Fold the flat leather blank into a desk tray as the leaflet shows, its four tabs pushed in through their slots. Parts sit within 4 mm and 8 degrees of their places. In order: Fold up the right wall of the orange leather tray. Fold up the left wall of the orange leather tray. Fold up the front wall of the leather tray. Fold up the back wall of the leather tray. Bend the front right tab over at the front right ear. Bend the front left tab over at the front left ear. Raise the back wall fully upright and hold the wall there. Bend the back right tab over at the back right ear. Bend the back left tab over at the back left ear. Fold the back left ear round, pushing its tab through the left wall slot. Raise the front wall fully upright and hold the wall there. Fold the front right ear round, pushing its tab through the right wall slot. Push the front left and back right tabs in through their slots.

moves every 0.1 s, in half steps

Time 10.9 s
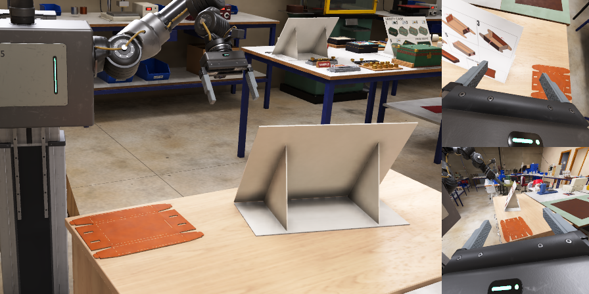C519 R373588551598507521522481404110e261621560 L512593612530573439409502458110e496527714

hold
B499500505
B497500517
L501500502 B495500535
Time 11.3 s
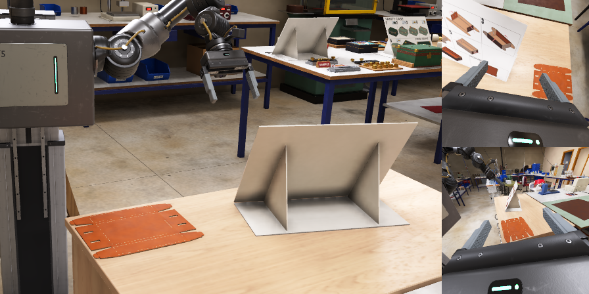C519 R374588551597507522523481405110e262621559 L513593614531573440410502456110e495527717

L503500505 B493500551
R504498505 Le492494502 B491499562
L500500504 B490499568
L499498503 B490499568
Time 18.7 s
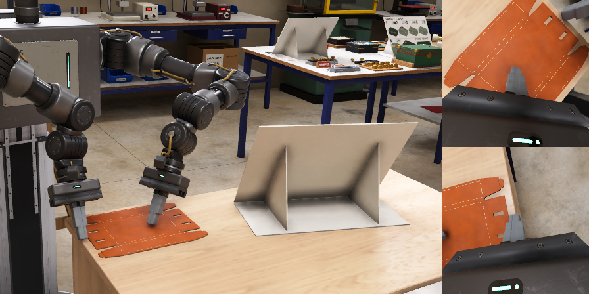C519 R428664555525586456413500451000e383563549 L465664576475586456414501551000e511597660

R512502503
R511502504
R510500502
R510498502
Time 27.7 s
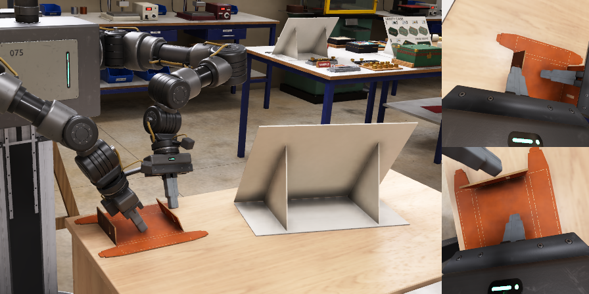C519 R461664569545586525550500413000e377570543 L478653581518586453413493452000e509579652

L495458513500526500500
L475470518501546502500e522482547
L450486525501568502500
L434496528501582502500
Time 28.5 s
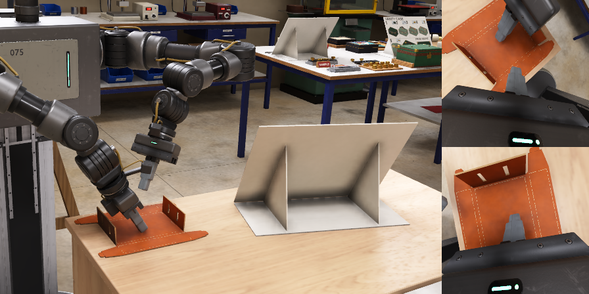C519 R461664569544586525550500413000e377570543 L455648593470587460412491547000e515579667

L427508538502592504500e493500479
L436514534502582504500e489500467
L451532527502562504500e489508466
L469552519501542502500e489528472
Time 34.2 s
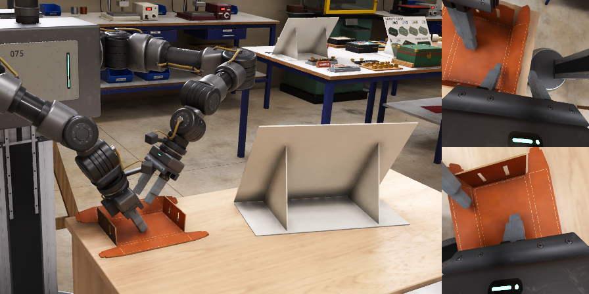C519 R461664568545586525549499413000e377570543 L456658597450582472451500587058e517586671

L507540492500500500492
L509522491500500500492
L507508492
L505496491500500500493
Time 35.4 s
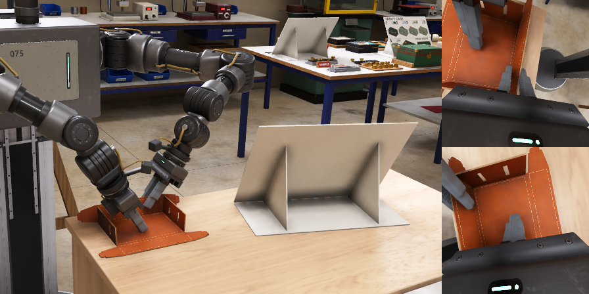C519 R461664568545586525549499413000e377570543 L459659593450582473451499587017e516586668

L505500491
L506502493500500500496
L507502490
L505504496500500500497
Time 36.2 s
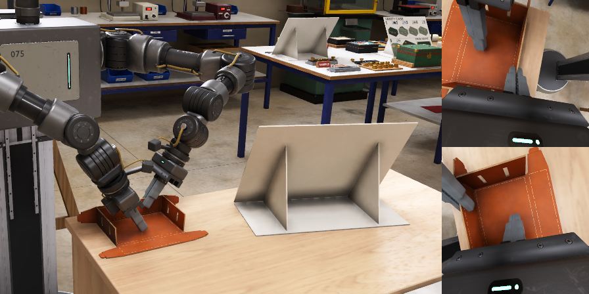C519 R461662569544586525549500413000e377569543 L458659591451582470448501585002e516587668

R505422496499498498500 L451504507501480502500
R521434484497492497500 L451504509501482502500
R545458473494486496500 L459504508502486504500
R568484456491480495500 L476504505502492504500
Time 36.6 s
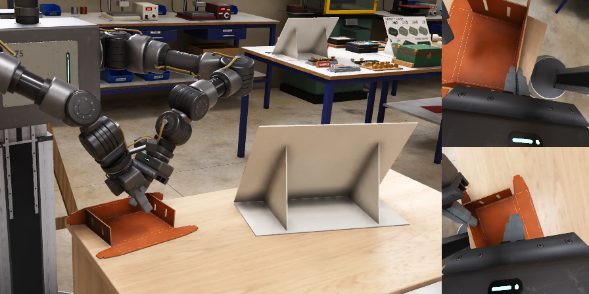C519 R465649566544586525553497416000e377561545 L449659593456582464438501578002e515589667

R577506452489478494500 L490504502501496502500
R561532461490482493500
R539550475493488494500
R517562485
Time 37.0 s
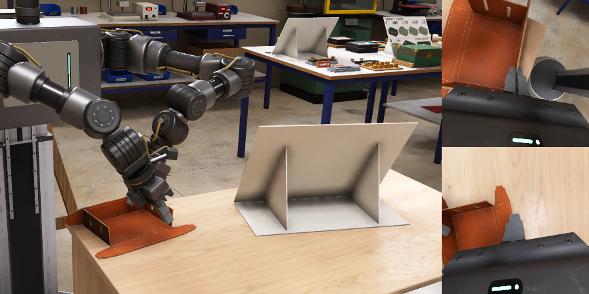C519 R477654558544586526563490423000e387568552 L448659593456582463436501577002e515589667

R506560493
R499548498
R500532500
R500518500
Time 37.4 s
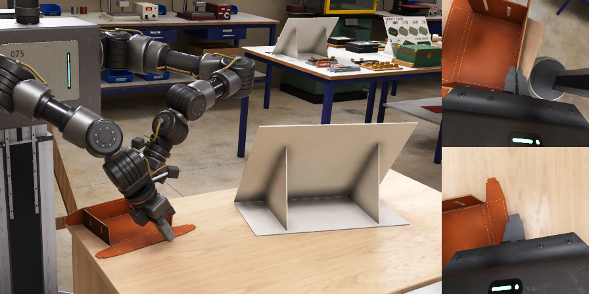C519 R478663557544586525564490424000e389576553 L448659593456582463436501577002e515589667

R500510500
hold
hold
R497502503
R493502508
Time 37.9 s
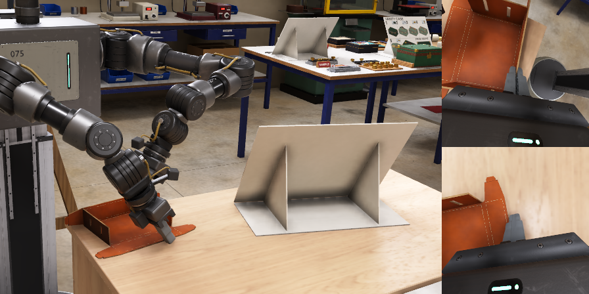C519 R478664557545586525564489424000e389576553 L448659593456582463436501577002e515589667

R492502510
R492502510
R492502510
R492500510
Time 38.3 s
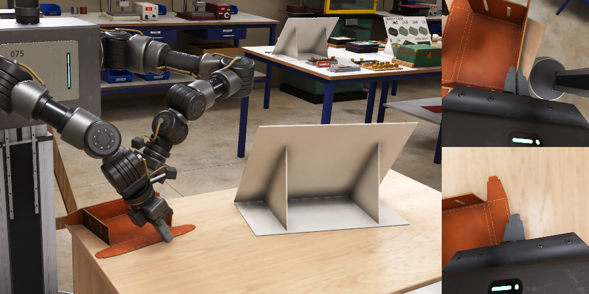C519 R477664559545586525563489423000e388575552 L448659593456582463436500577002e515589667

R493498510
R497492508
R497488508e496496495
R497484508
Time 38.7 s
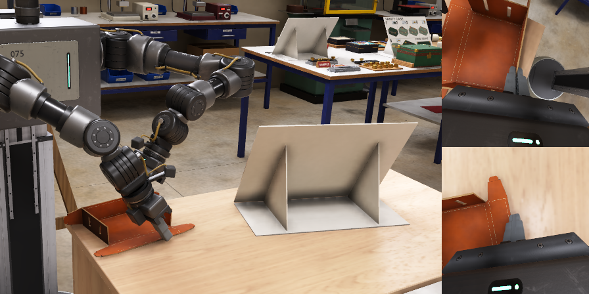C519 R476663559545586524563489423000e387574551 L448659593455582464437500577002e515589667

R495482509
R494480511
R491478515
R490476516
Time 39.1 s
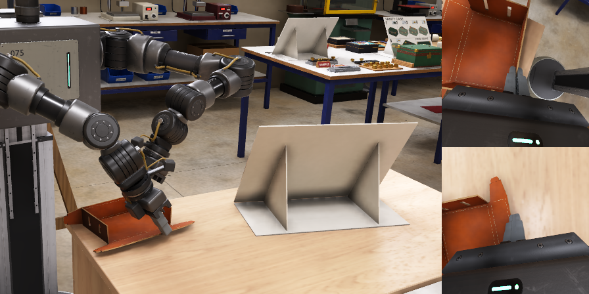C519 R476660560545586524563488423000e386572550 L448659593456582463437500577002e515589667

R487476519
R484478523
R481484526
R480488529
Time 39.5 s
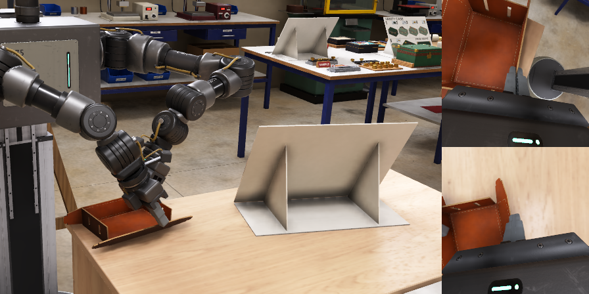C519 R473655562545586524563488423000e384568549 L448659593455582464437499577002e515589667

R480496529
R480502529
R484506523
hold
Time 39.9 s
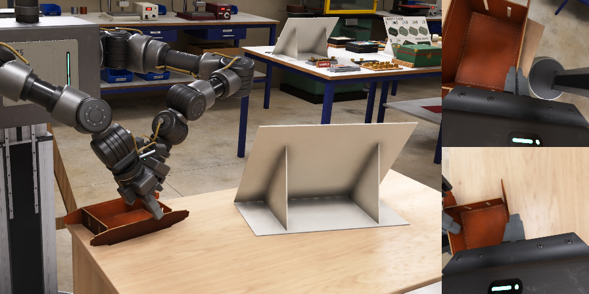C519 R470654566545586524563488423000e381565547 L448659593455582464437500577002e515589667

hold
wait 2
R499504503
R501500502
R504490498 L503504497500498500500
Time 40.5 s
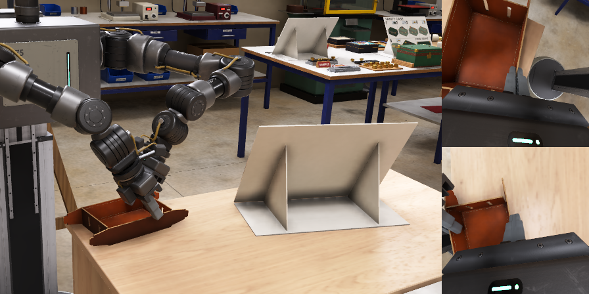C519 R470654567545586525563489423000e381566547 L448659593455582464437500577002e515589667

R504478494501500502540
R487474482500500500540
R467478471500502500540
R439484464501512506540
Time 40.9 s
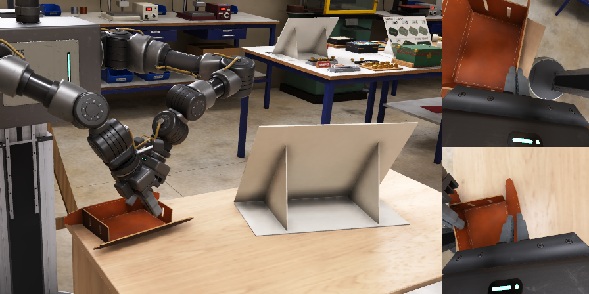C519 R468650564545586524563489423015e378563546 L448659593456582463436500577002e515589667

R419488467502526514527
R397494488501550526500
R381504509501570537500
R370506524501584546500e485452507
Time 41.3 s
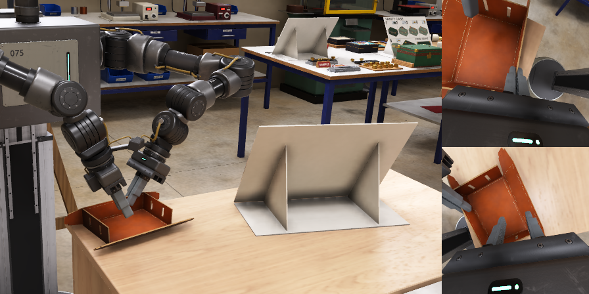C519 R448649561537592513538498408042e368556541 L448659593456582463436500577002e515589667

R368508528502588547500e500456515
R374508527501584546500
R386508526501576541500
R413506520502560532500
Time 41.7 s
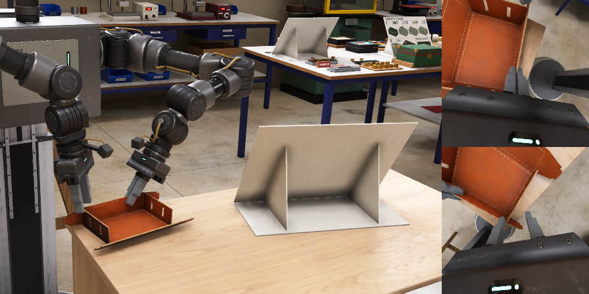C519 R426650566515599501488503401042e368549543 L448659593456582463436500577002e515589667

R437504516500542524500
R465502510500524515500
R485502505
hold
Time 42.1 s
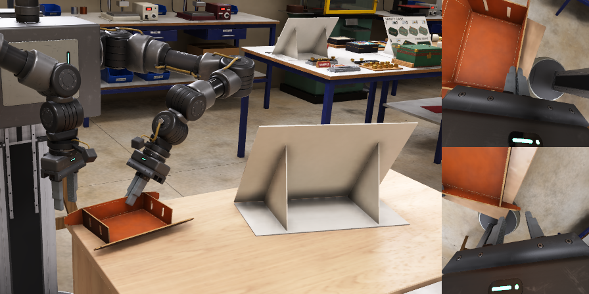C519 R415650569501600500463500407042e369548543 L448659593456582463436500577002e515589667

R498502501501500502500
R500500500
hold
hold
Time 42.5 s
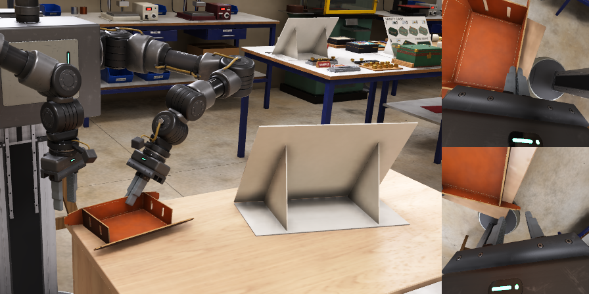C519 R415651569500600500462500407042e369549543 L448659593456582463436500577002e515589667

R501522502
R503544501
R503560501
R503556501
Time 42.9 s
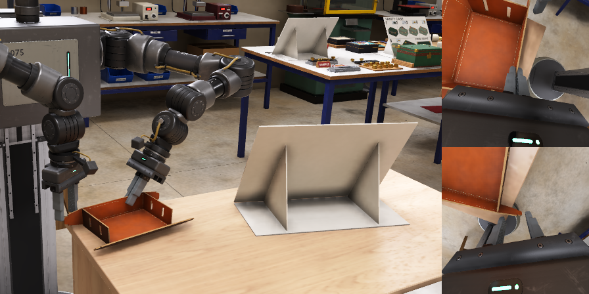C519 R415659569500600500462500407042e371554543 L448659593456582463436500577002e515589667

R507536506
R510514508e516506510
R513502509
R512500508
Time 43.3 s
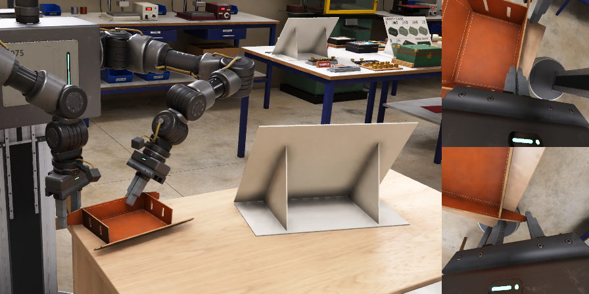C519 R417662570500600500462500407043e374557544 L448659593456582463436500577002e515589667

R516498506
R519498507
R519498507
R518498505500498500492
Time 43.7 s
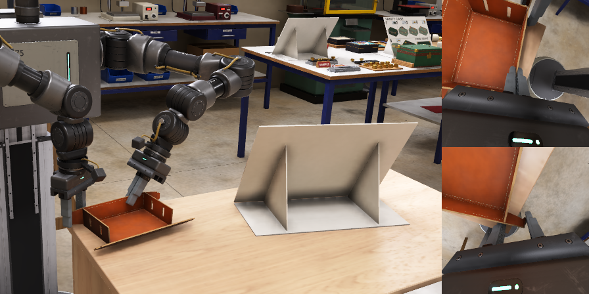C519 R420662571500600500462500407042e376557545 L448659593456582463436500577002e515589667

R507500497500486500500
R497500495500472500492
R495500494502462499492
R495500494500458500492
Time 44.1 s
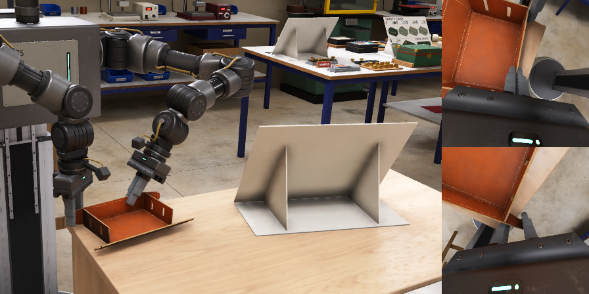C519 R420662570500600500481500402024e376557546 L448659593456582463436500577002e515589667

R495500494500454500492
R495500494500450500492
R495500494500450500500
R495500494500450500494
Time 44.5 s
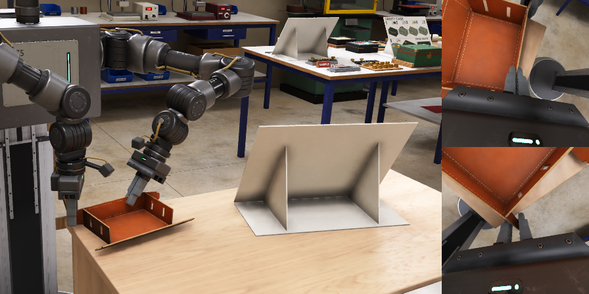C519 R419662569500600500514500401011e376555546 L448659593456582463436500576002e515589667

R497500497500448500500e500486504
R496500495500450500496
R497500497500452500500
R497500495500456500497
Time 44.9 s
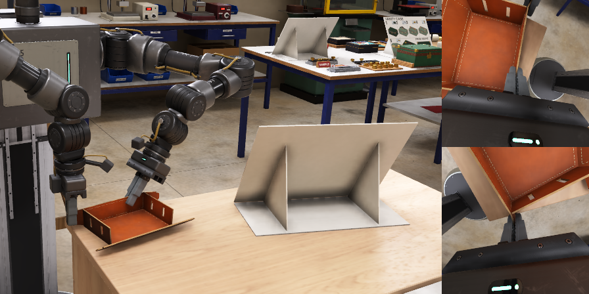C519 R418662569500600499547499412004e376553547 L448659593456582463436500576002e515589667

R498500496500462500500
R498500496501472502500
R497500499501484502500
hold
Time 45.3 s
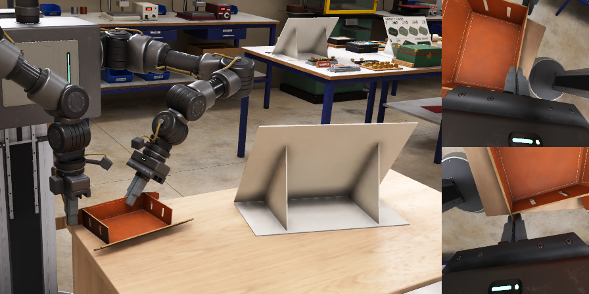C519 R419662568500600500561499421003e376552547 L448659593456582463436500577002e515589667

hold
hold
R497500499500500500539
hold
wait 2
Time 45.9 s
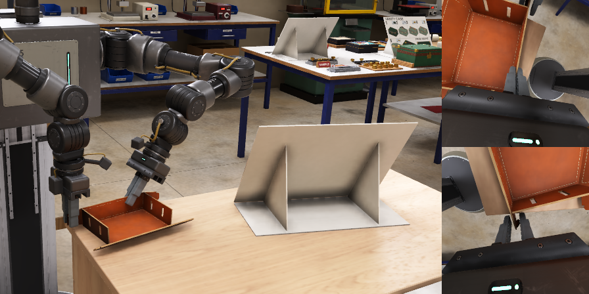C519 R418662568500600499562499421026e376552547 L448659593456582463436500577002e515589667

hold
hold
R500490500
R500472500
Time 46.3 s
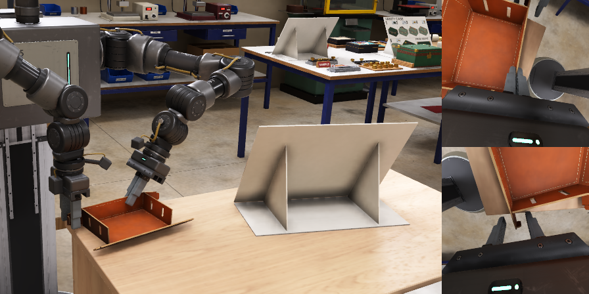C519 R418662568500600499561499421042e376552547 L448659593456582463436500577002e515589667

R503452503502500499500e485460505
R507440506505500496500e477456502
R517446512512500488492e465466490
R528464522520500476500
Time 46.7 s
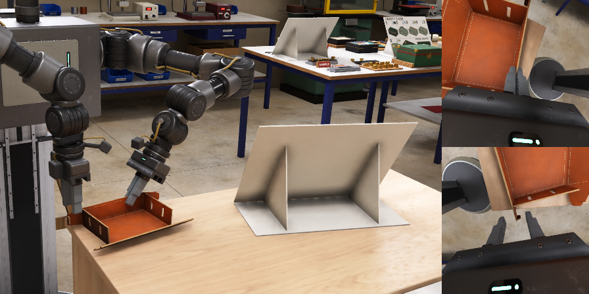C519 R420651570504600503561500421042e371545547 L448659593456582463436500577002e515589667

R539482533530498464500
R549492539537496456492
R551498540539496456500
R548504537534496458500
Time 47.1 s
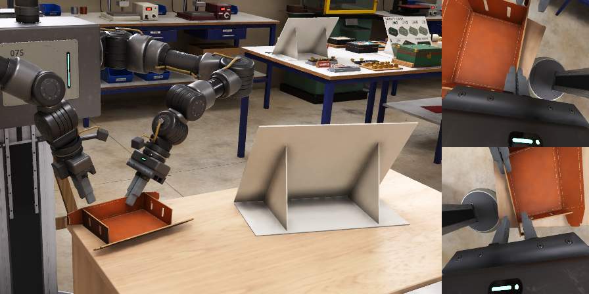C519 R428649577529592524563501422026e359553537 L448659593456582463436500577002e515589667

R538518529526498466500
R524540520519500478500
R513554509510500489492
R504554505
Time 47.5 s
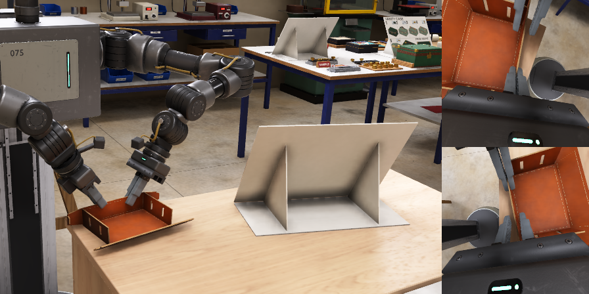C519 R434654581543583536564500423020e354567531 L448659593456582463436500577002e515589667

R501536502501500497492 L501504502500500500528
R500518500
R500504500500500500496
hold
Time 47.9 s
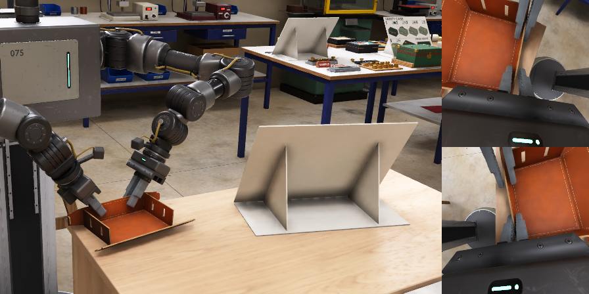C519 R434660581544582537564500423004e354571531 L448659593456582463436500577022e515590667

R500500500500500500497
Re506492504 L500498500
hold
hold
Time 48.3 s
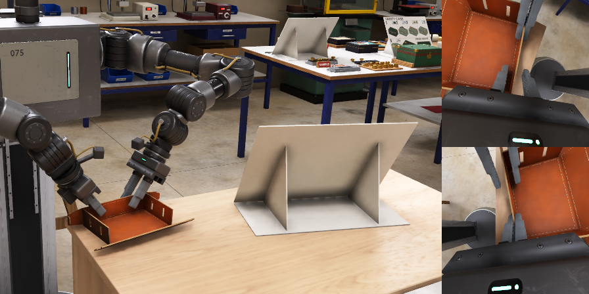C519 R434660581545582536564499423002e355570531 L448659593456582463436500577030e515590667

L503488503
L508468507
L515452513506492499512
L523448520514478496500
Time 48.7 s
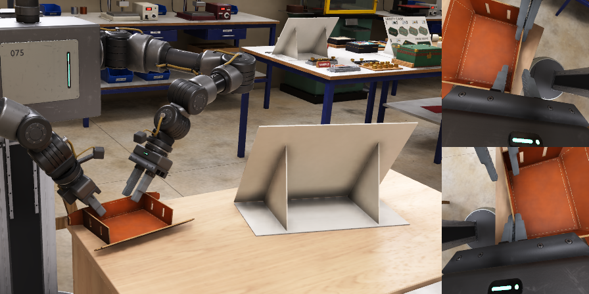C519 R434660581544582536564499423002e355570531 L450654594456582463435499576030e516586669

Re500500500 L530462526524458491500e498438492
L533484529536440488500
R498500501 L532500531544426486500
L534506535550418484500
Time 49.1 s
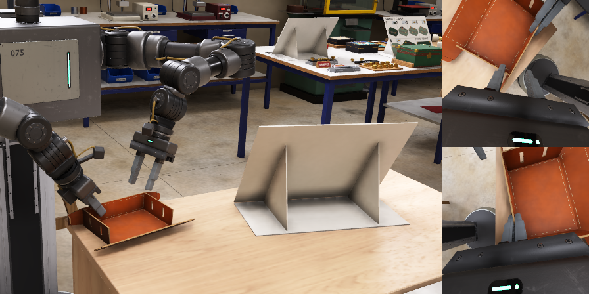C519 R434660581545582536564499423002e355570531 L455649599472590468415492553042e514575664

L533508538549418482500e464438426
L530506537545424484500e457430430
L524504533540436486500e455426439
L518502525530452488500e464444455
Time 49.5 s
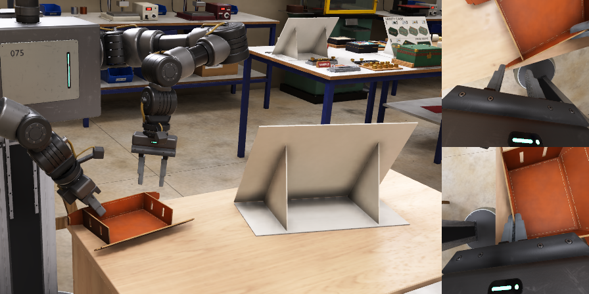C519 R434660581545582536564499423002e355570531 L462651607495600492400495494042e507562652

L512502517518470492500e476470471
L506502508509484496500
hold
hold
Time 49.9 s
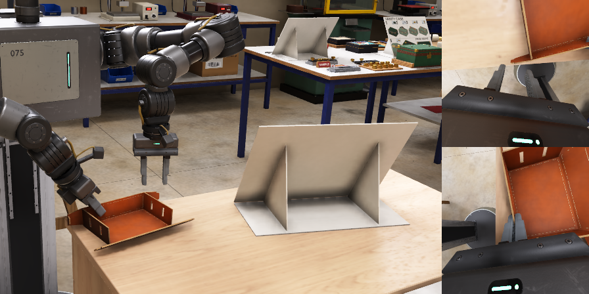C519 R434660581545582536564499423002e355570531 L463651609500600500402500480042e504558648

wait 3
L498498501
hold
L498498501
hold
hold
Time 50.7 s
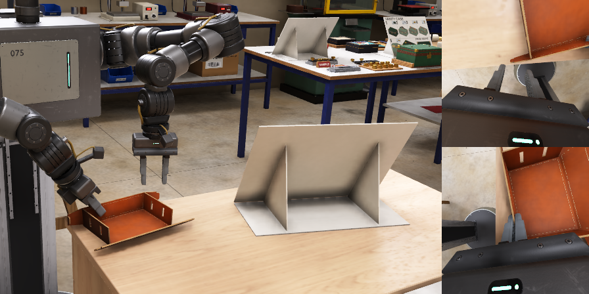C519 R434660581545582536564499423002e355570531 L463651609500600500402500480042e503558648

L500520500
L499542498
L497558499
L497556497500498500500
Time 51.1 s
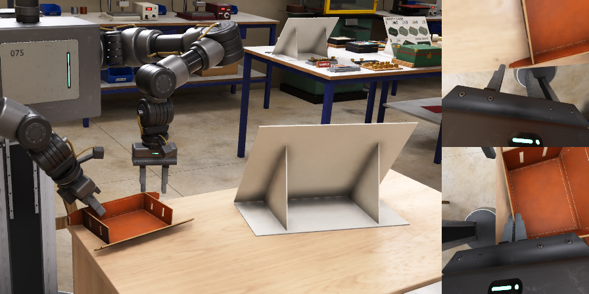C519 R434660581545582536564499423002e355570531 L463659609500600500402500480042e504563646

L494538496
L490514492
L489500490
L491498489
